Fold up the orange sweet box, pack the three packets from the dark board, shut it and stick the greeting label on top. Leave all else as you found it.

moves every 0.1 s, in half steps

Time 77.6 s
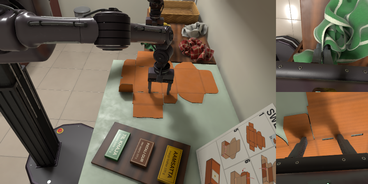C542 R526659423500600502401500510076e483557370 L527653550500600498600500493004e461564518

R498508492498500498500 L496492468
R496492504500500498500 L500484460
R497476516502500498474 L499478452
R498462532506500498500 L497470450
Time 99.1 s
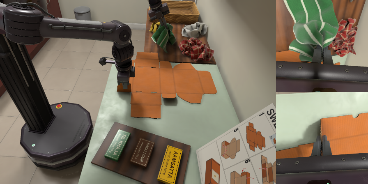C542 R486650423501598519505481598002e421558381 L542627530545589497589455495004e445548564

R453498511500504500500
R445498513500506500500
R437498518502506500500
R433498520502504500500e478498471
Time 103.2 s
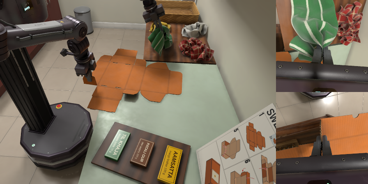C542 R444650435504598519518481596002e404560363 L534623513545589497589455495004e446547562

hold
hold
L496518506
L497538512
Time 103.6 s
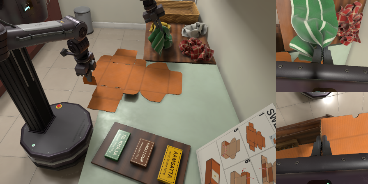C542 R444650435504598519518481596002e404560363 L534625514545589497589455495004e446547562

L495546516
L497544516e498514502
L495546518500502498500
L495542516
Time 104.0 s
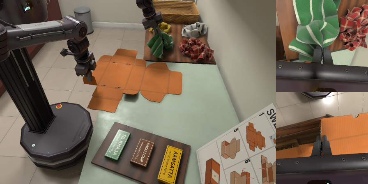C542 R444650435504598519518481596002e404560363 L533636517545589497589454494004e445551564

L495542514
L497540512
L497534510
L495530510
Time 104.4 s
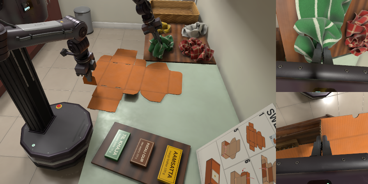C542 R444650435504598519518481596002e404560363 L533644520546589497589454494004e445556565

L496530508
L496530508
L496528506
L494528506500500500524
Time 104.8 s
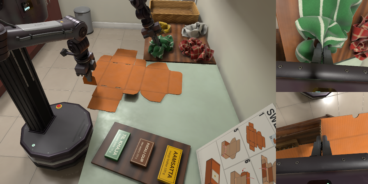C542 R444650435504598519518481596002e404560363 L533652522545589497589454494004e445559565

L496516504
hold
hold
hold
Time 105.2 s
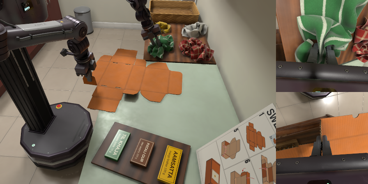C542 R444650435504598519518481596002e404560363 L533654523545589497589454494025e445560565

hold
hold
hold
L496494500
L490478501
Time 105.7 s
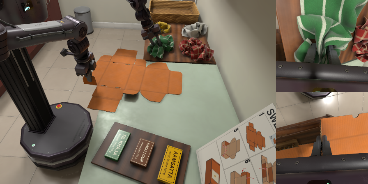C542 R444650435504598519518481596002e404560363 L532653523545589497589454494028e445560565

L484460501
L482452501500498500500
L480452501498496500540e497474510
L482452501494484502540
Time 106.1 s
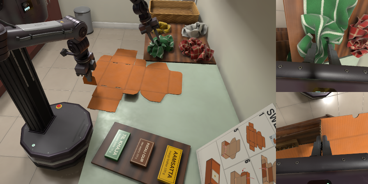C542 R444650435504598519518481596002e404560363 L529643523546589497589454497028e443555569

L486454499488470507540
L490460499483456509540
L494466498481448509538
L496468498481446509500
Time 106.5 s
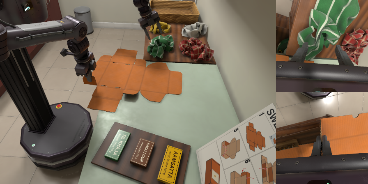C542 R444650435504598519518481596002e404560363 L527635523540591500586462534069e443553569

L496468498481444509500
L496470496479444511500
L496470496479444511500
L494468496481444509500e513494475
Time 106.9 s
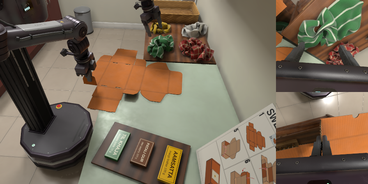C542 R444650435504598519518481596002e404560363 L527628522533594501565477572085e445553565

L494468498481444509500e511492477
R498500500 L496470496479444509500e511492475
L496472496481448509500
L496480498488468505500
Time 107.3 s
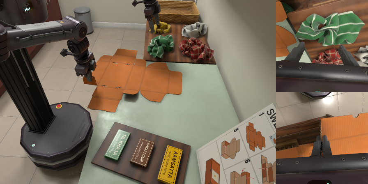C542 R444650435504598519518481596002e403561363 L526622522527596499532492594085e446551562

L496492498
hold
L498498500
L492500494500500502500
L460514462500498506500e505488486
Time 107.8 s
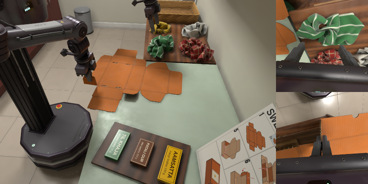C542 R444650435504598519518481596002e404560363 L526622521526597499531493595085e446551562

L424528428501496510500e507474480
L409532415501494512500e508466469
L405534415501492514500e510470461
L407534417499494516500e513478451
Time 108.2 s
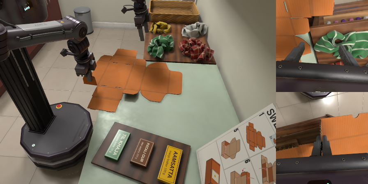C542 R444650435504598519518481596002e404560363 L508629504517598500527495596085e447544557

L407536417499494516500e515492447
L407534417499492514500e515508449
L409536417499494514500e515522449
L413542419499494514500e515530445
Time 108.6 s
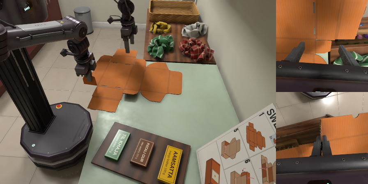C542 R444650435504598519518481596002e404560363 L488637485506600500522498597085e450545547

L422552428501494512500
L447566455500496508500
R498498502500500500520 L475574481
L492562496498500502500
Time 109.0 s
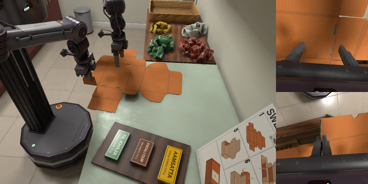C542 R444650435504598519518481596002e404560363 L476652474500600501519499598085e452554538

L498542502
L500526502
R498494498 L498518502
R498464492 L498516502
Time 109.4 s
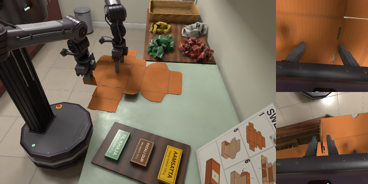C542 R444650435504598519518481596022e404560363 L476659474499600500519500598085e452558536

R499438486500496500478 L498516502
R516444471498478498500 L498518502
R539464454494458494500
R553484445492448494500
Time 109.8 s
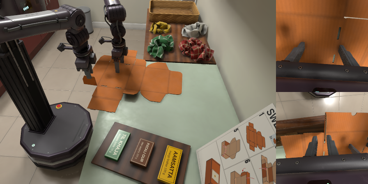C542 R446639430503598518506482598022e401554361 L476659474500600500519500598085e452558536

R555498445492442494500e513480509
R557502447494440492500e517480513 Le502500494
R559504448494440492500
R563510454493442490500
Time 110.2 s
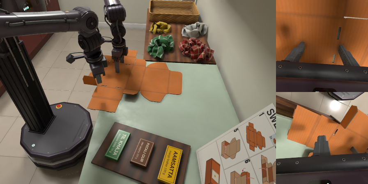C542 R460639416501599513457488590000e404551363 L476659474500600500520500598085e452557536

R570516464497446490500
R577522473502448492500
R579528481504448492500
R579534487503452490500e547508551
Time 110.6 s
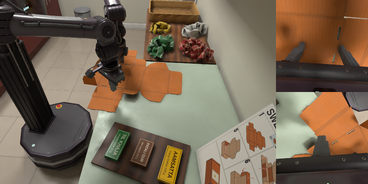C542 R477644410502599515425492565000e412551370 L476659474500600500520500598085e452557536

R572538490503458490500
R544540497502474494500
R516542505
R502528506
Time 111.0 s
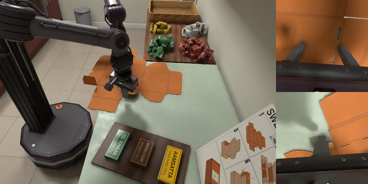C542 R487653409503599517412494548000e419555379 L476659474499600500520500598085e452557536

hold
hold
R501502510500498500500
R503502518502498500500
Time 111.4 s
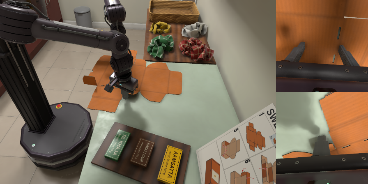C542 R487654409503599517413494548000e419556379 L476659474500600500520500598085e452557536

R505496524
R506484528504500498500
R506476538508498498500
R507474548508498498500
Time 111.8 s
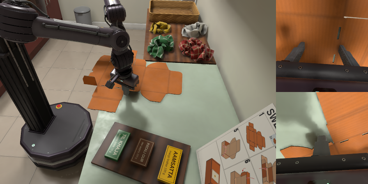C542 R488651414504598520412494547000e419555380 L477659474500600500520500598085e452557536

R509478556500500500500
R512484561494500502500
R512502569492500502500
R514522569492500500500
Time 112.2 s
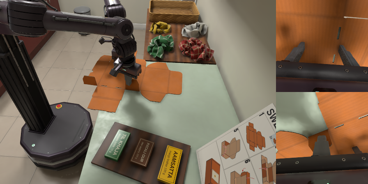C542 R491648428503598518412494547000e424555388 L477659474500600500520500598085e452557536

R509542556e525522557
R506544536e514522541
R498504498498502500500
R492460464494500500500
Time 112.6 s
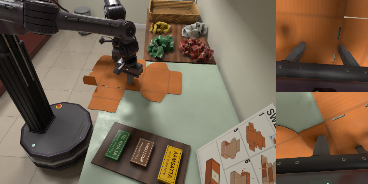C542 R492654435503599515412495548000e427558395 L477659474499600500520500598085e452557536

R489436445490500503500
R485434441484500503500
R470448434484500503500
R452468425488500503500
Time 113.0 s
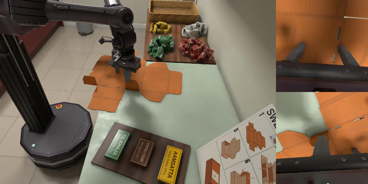C542 R488641422502600505412499548000e424548388 L477659474500600500520500598085e452557536

R435490420498500502500e449482421
R425504420506500500500e437492414
R421510422508500500500
R422512426508500500500
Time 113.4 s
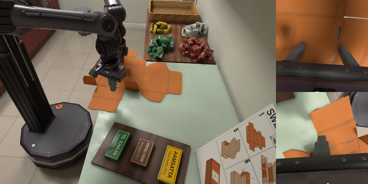C542 R473641405502600506412498548000e409546369 L477659474500600500520500598085e452557536

R422524432510500499500
R424540442512500499500
R430562460516500499500
R441574477518500497500
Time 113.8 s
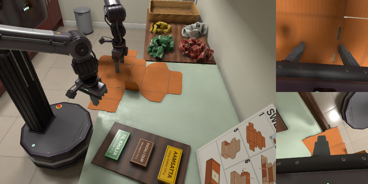C542 R456650392503599516412495547000e391552355 L477659474500600500520500598085e452557536

R465550490e471516484
R488516499
R500498504500500500500
hold
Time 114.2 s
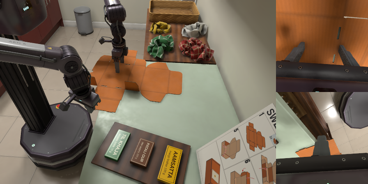C542 R451656391504598521412494547000e387554353 L477659474500600500520500598085e452557536

hold
hold
R502500500
R504500502
hold
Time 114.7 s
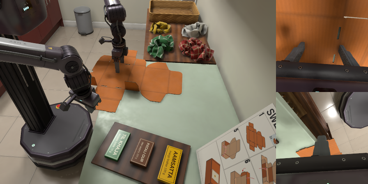C542 R452656391504598521412494547000e387554353 L477659474500600500520500598085e452557536

hold
hold
R500512502
R500526504
R500530504
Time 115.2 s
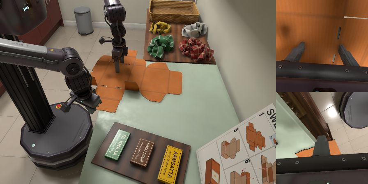C542 R452659391504598521412494547000e388555353 L477659474500600500520500598085e452557536

R502526504
R502516508
R501504514
R503498514
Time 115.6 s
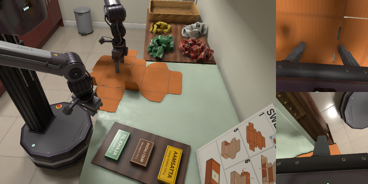C542 R452663392504598521412493547000e390557354 L477659474500600500520500598085e452557536

R503498514
R501492510
R501482510500500500500
R501476512
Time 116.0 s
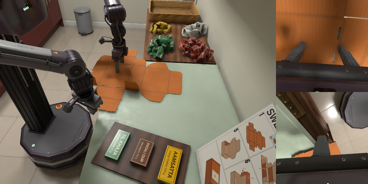C542 R453661393504598520412494548000e390556354 L477659474500600500520500598085e452557536

R503474514
R503472518
R503470522
R503468524
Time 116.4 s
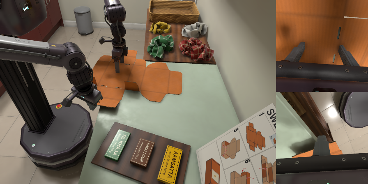C542 R453655394504598520412494548000e390554354 L477659474500600500520500598085e452557536

R504468528
R506468534
R506470538504498500500
R509472548500500500500e523482513
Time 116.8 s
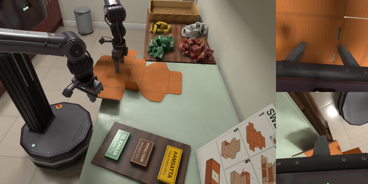C542 R454648400504598521412494547000e390552354 L477659474500600500520500598085e452557536

R509476554492500502500e539482522
R512484559480500503500e562484538
R512496561474500506500e579486555
R515508547476500505500
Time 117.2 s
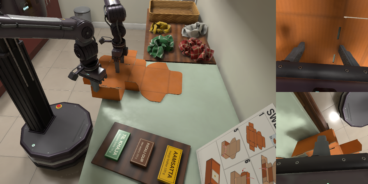C542 R456644410502599511412497548000e403548362 L477659474500600500520500598085e452557536

R518520527482500503500
R520530503
R521536485498500500500
R518538473
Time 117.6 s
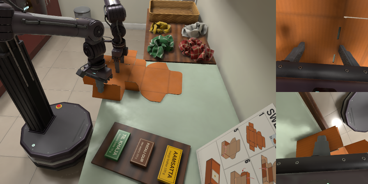C542 R460649414500600500412500548000e410550369 L477659474500600500520500598086e452557536

R516538471
R515538475
R513536483
R506520492
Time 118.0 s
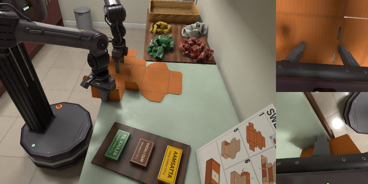C542 R463658408500600500412499548000e411554369 L477659474500600500520500598085e452557536

R502506500
hold
hold
hold
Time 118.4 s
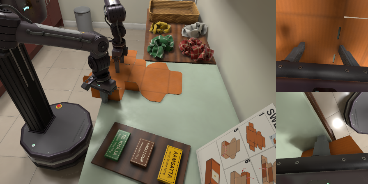C542 R464659407500600500412500548000e411554369 L477659474500600500520500598085e452557536

hold
R500500504498500500500
R500500508 L496520502
R503502510
